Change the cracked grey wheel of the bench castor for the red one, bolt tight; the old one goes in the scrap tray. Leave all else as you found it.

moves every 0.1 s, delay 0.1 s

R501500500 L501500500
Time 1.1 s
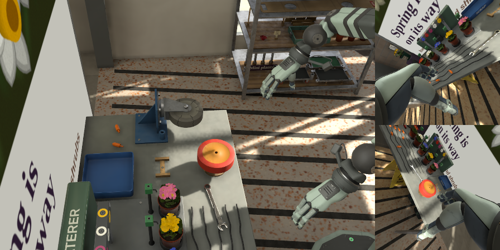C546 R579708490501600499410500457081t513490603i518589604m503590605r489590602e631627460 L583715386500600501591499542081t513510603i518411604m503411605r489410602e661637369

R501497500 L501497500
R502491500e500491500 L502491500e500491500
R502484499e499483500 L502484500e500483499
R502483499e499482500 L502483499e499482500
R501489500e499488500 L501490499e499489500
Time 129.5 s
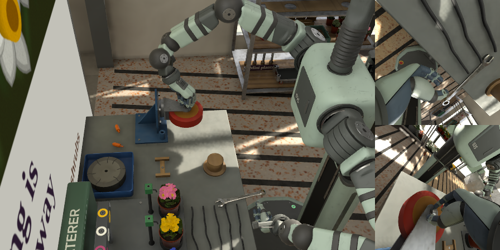C546 R505741509500600499594500466011t513523605i513555605m506537562r492534555e536656531 L561770422473514595496401513020t513476605i520444605m505444605r492466556e622700348

R501500500501447500500
R501500500501453500500t500504500i500496500
R501500499501464500500t500505500i501495500
R501500500501478500500t500505500i501495500
R501500501500491500500t500505500i501495500
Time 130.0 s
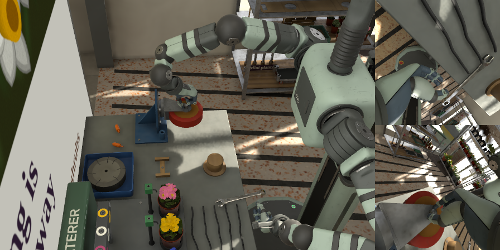C546 R505741509500600500589500546006t513526605i513552605m506537562r492534555e536661508 L561770422473514595496401513020t513476605i520444605m505444605r492466556e622700348

Rt500503499i500497499
Rt501508497i501493497m500500498r500500498
Rt501514495i502488495m500500497
R501500500500507501500r500500497
R502500501500518501500t501514495m500500497
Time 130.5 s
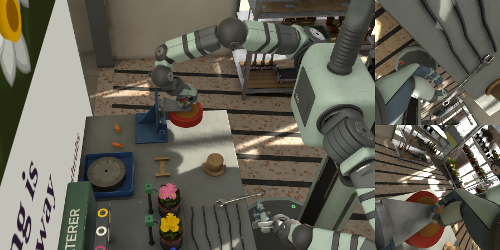C546 R505741509500600500587500549003t513528604i514549605m506537560r492534554e537662504 L561770422473514595496401513020t513476605i520444605m505444605r492466556e622700348

R502500501499532500500t501511497i501491497r500500498
R501501501499545500500t501513496i501490496m500500497r500500498
R501501500499552500500i501489496r500500498
R501501499499555501500m500500497r500500498
R501501499499555501500r500500498
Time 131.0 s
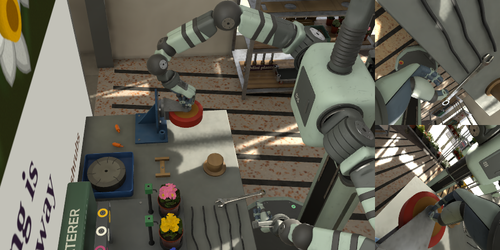C546 R505741509500600500599500488000t513530604i514548604m506537556r492534550e535659524 L561770422473514595496401513020t513476605i520444605m505444605r492466556e622700348

R500501499499554501500
R499501500499554501500m500501498r500501498
R498501500499555501500
R497501500500555501500e521476523
R496501502500555501500
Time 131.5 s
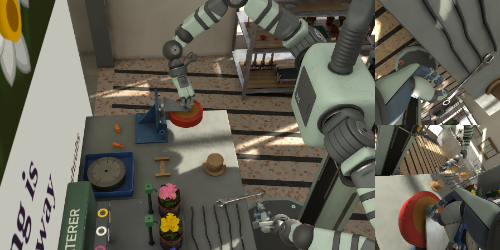C546 R505741509500600500534500406000t514531604i513548605m506538553r492535547e542648540 L562770422473514595496401513020t513476605i520444605m505444605r492466556e622700348

R496501503500555501500t499510496r500501499 L498500504
R496501503500555501500 L496500509t500499500m500501500
R496501504500549501500 L495499514t500498500i500503500m500503500
R496501505500542501500 L495499514499500500500t500495499i500502500m500502499
R497501506501537501500 L495500512t500498500m500502500e498515503
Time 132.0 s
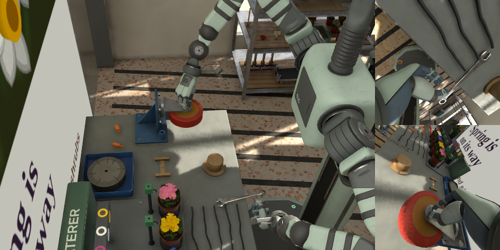C546 R505741508501600499444500417000t514531604i513548605m506538553r492536547e553637545 L560769426473514595496401513017t513475605i520446605m505446605r492466556e617699347

R497501506501538501500 L495500514t500498500i500501500m500501500e515537510
R498501507501545501500 L496499516t500494498i500503499m500504499r500500499e509533509
R498502507501549501500e503491468 L498499512500501500500t500501500i500501500m500501500r499500500
R498501507501549500500e499497471 L498500508r499500500
R499501508501548500500e497500461 L499500507t499503501m500500501r500500501
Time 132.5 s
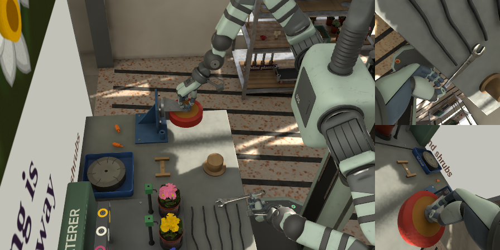C546 R505741507500600499402500480000t515530604i513548605m506538553r492536546e556631534 L558769432473514595496401513011t513471604i520448605m505449605r491466555e617709349

R500501508501550500500t496511496i502488495e494505454 L500500505t500497500i500504500m500504500r501500500
R501500507502553500500e494510452 Lt500496500m500505500
R502500507501555501500e494513456 Lt500496500i500505500m500505500
R503500507501556501500e493517463 Lt500497500i500505500m500505500
R504500506501556500500e489520473 Lt500497500i500505500m500505500
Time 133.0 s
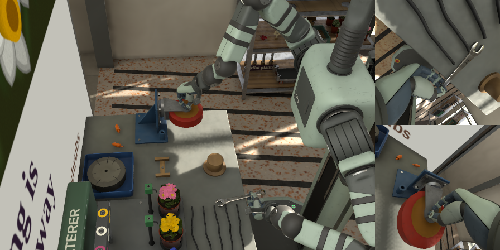C546 R504742508500600499419501559001t515529604i514547604m506538553r492536546e553634512 L557769433474514595496401513005t513470604i520451605m505453605r492466555e617711350

R504499505501555499500 Li500505500m500500499
R504499504500555499500 Lt500496499i500502499m500502498
R505500504500555500500 Lt501490496i499503498m499505497r500500498
R505500503500555500500 Lt501486495i498505497m499507497
R505500501500555499500i502491497 Lt501487495i498506497r500500497
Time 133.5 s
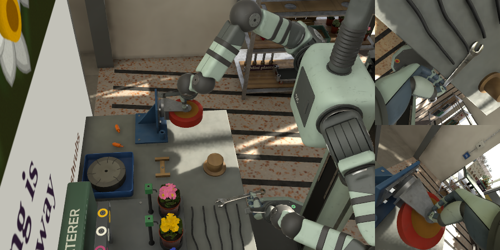C546 R504742509499600500517501599001t514529604i514546604m506538553r492536546e546646503 L557769433474514595496401514000t513468604i520455605m505455605r492466554e617711350

R504500500500555499500 Li499507497m500508497
R503500499499555500500e488526498 Lr500500498
R503500499499554500500 Li499506498r500500498
R503500499499553499500t500510497i501492497e488513522
R502500499499544500500t500504499i500497499 Lr500500498
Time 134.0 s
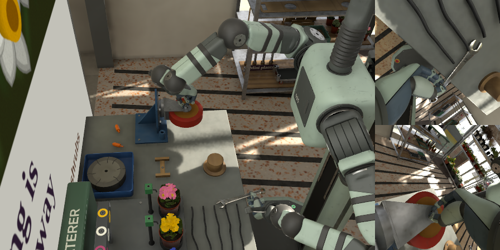C546 R504742510499600501592500539001t511529604i515546605m506538553r492536546e538661502 L558769433474514595496401514000t513467604i520455605m506455606r492466551e617711350

R502500499499533500500t501499500i499500500e492502530
R502500499499519500500i499501500 Lr500500498
R501500498t501499500
Rt500499500i500501500
Rt500497500i500503500 Lr499499499
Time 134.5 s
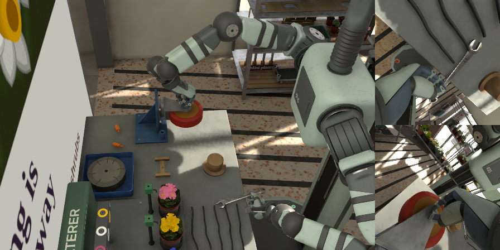C546 R504741510500600500600500498003t512527604i515548605m506538553r492536546e535663514 L558769433474514595496401514000t513468604i520455605m506455606r492466548e617711350

Rt500496500i500504500
Rt500498500i500504500
Rt500501500i500501499
R501494501500496500500t500499500i500501500 L501494501t502487495r500499499
R501487502500492500500m500499502r500499502 L501486500
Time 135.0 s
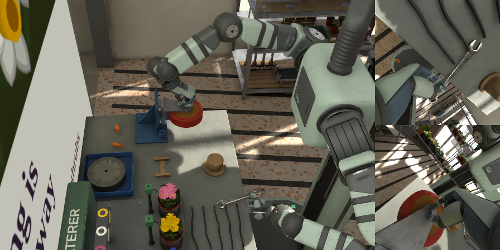C546 R504741509500600500600500499008t512524604i515553605m506538553r492536546e535663514 L558769433473514595496401514000t513468604i520455605m506455606r491465548e617711350

R502483505500489500500i499501500m500499503 L499477495e495476493
R503484511500487500500t501499500i499502500m500500505r500499504 L498471491e504480495
R504487518500484500500i499502500m500500505r500499505 L495465490
R505492526500482500500i499502500m500500505r500499505 L489460490500502501500t499487495i498508497m499504497
R505496531500482500500m500499504r500500504 L481460496500504502500e483486496
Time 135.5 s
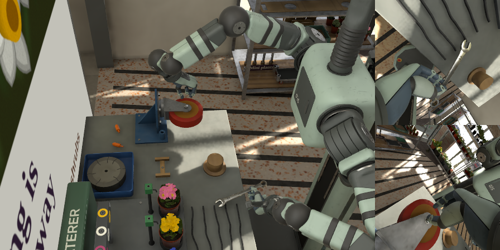C546 R505733515500600500597500523010t512523604i514555605m506537559r492534552e539655510 L556754429474514595496401514000t515468604i520454606m506457605r491464547e618703347

R504498533500483500500m500500502r500500503 L472466508500507502500
R504498532500483500500m499500502 L468472518499508502500
R505498532501483500500 L469477526499509502500e432428509
R506498533501482500500m500500501 L474481535500508502500
R506497533500482500500 L483487543500505502500
